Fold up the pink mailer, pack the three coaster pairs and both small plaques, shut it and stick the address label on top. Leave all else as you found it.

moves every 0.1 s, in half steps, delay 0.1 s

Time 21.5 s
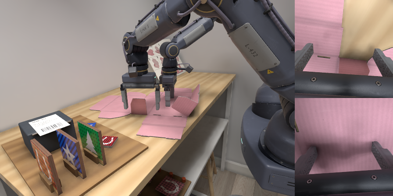C520 R519580451499600500471500404100e585483473 L487569410500600500404500527110e528485349

L498504526
hold
hold
hold
hold
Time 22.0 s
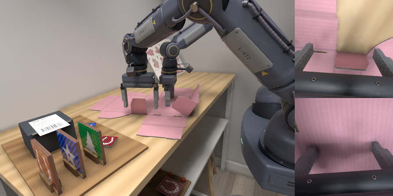C520 R519580451499600500471500404100e585483473 L487569414500600500404500528110e527486351

L502498499
hold
hold
L502500499
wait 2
L504498519
L507498534500502500500
L512500528
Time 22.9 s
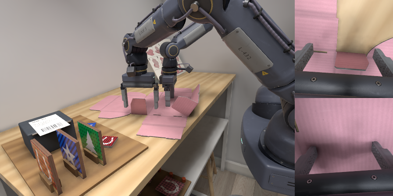C520 R519580451499600500471500404100e585483473 L488569416500600500404500528110e527487354

L516498509
L519488496499500496500
L520476494499500491500
L522470492496500488500
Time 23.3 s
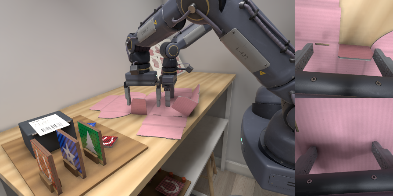C520 R519580451499600500471500404100e585483473 L490568418502600500404502528110e528486354

L526472492496500488500
L529476492496500488500
L532478490495500486500
L536484489494502485500
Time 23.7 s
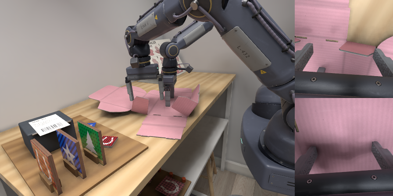C520 R519580451499600500471500404100e585483473 L494562417507600498404508528110e529485353

L536490489494502485500
L540494487
L541498486
L543504488497500492500
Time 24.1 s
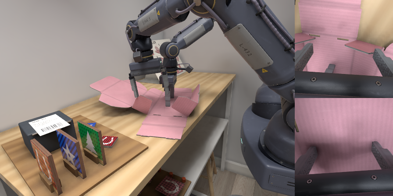C520 R519580451499600500471500404100e585483473 L500558415513599496405514528110e532482351

L541508489
L540512487
L540516487
L540520487
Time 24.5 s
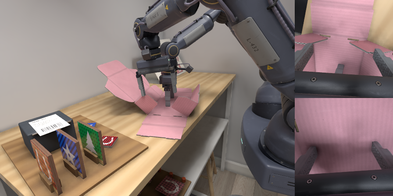C520 R519580451499600500471500404100e584483473 L507557413513599497405514528110e535480348

L537524487497502495487
L529528490499502503500
L518530495502500511475
L509524499502500506500
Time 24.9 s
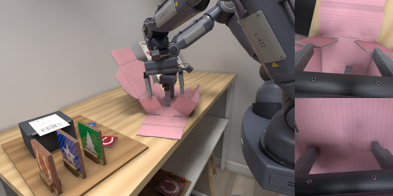C520 R519580451499600500471500404100e584483473 L512558411510600497405510529101e538477346

L503518501500500500486
L502518499
L502516499499500498489
L502518499
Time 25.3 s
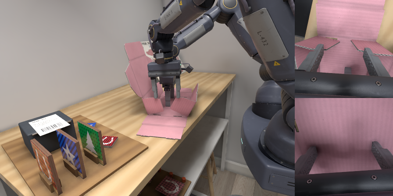C520 R519580451499600500472500404100e585483473 L512561412506600499404506528065e539477345

L500514500499500498488
L500516500498500501500
L498514501499500503490
L498516501
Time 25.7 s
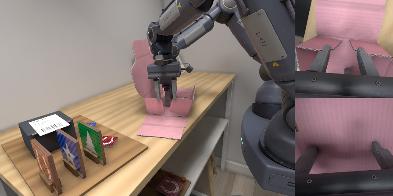C520 R519580451499600500472500404100e584483473 L512562412505600498404505528041e538477346

L498516501502500503500
L498518501502500506500
L499520498502500506500
L499520498501500504500
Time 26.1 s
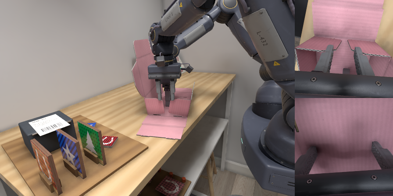C520 R519580451499600500472500404100e584483473 L511562413502600500404502528037e539477346

hold
hold
R504488502501500497460 L502520499499500498490
R507454510499500498460
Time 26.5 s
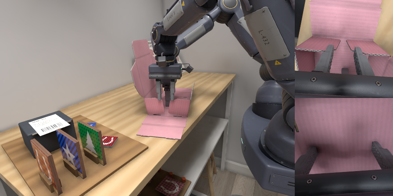C520 R519580451499600500472500404100e584483473 L511563413499600501404499528037e540476345

R509442538493500507460 L502522496
R516456566486502515500 L502520496
R519480584479504519460
R520496588476506521460
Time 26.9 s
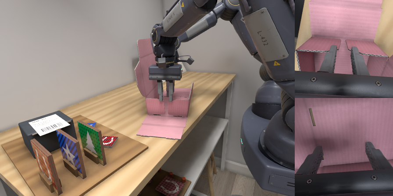C520 R521571458495600495471494404070e593480476 L511564413499600501404499528025e540476345

R519502591473506524460
R521502590473506524460
R519502591473506524460
R516502591473506524500
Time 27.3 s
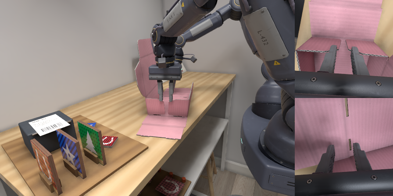C520 R525571477479595477470472409026e607481487 L511564413499600501404499528025e540476345

R500504588474504525500 L501518497
R477504579474504525500
R446506556473506524500e490570563
R425506535474506523500e474576557
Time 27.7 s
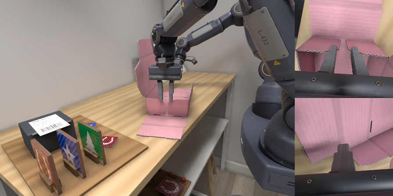C520 R524571495462584461474450417000e614488498 L511564413499600501404499528025e540476345

R418508501482504517500
R424506470490502510500
R444506436
R469506424
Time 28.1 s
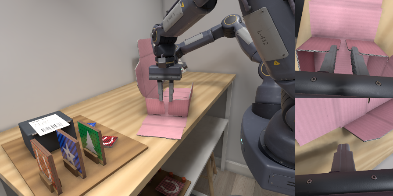C520 R509573497452573451478436426000e607501506 L511564413499600501404499528025e540476345

R520500448
R564494480
R577494488
R564496473
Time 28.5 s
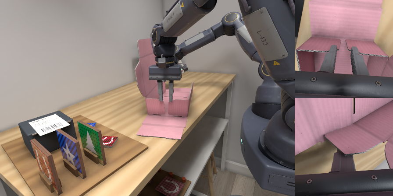C520 R513573487451572451478436427000e612495504 L511564413499600501404499528025e540476345

R548496453
R536494439
R517496430
R501498427
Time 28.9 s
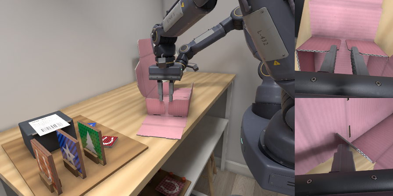C520 R522572477451572451478436427000e617489500 L511564413499600501404499528025e539476345

R485498433
R474498445
R464500459
R460502467
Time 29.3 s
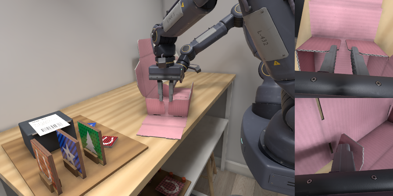C520 R518572465452573451478436427000e612488498 L511564413499600501404499528025e539476345

R461502478
R465502488
R477500494
R496498498
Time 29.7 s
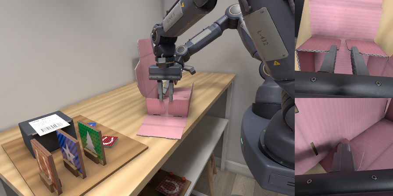C520 R511573461452573451478436427000e605490497 L511564413499600501404499528025e540476345

R530498511
R557496526
R561496543
R547496555
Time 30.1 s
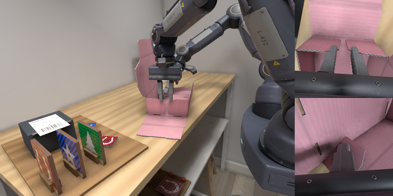C520 R518572465451572451478436427000e614488498 L511564413499600501404499528025e540476345

R524500571
R514500580
R537500572e533510516
R570496559499498498500e555498506
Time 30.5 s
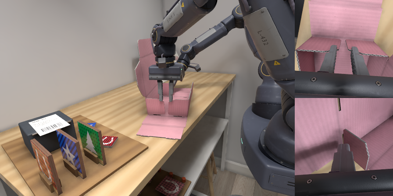C520 R523572480451572451478436427000e620490501 L511564413499600501404499528025e540476345

R591496547494494495500
R594496537492490491500
R597498521489488491500
R600502497489488491500
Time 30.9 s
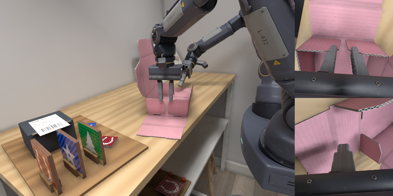C520 R541572489457572446479433428000e631488500 L511564413499600501404499528025e539476345

R592506468489488491500
R575506443490490490500
R535508420494492492500
R494508414498496497500
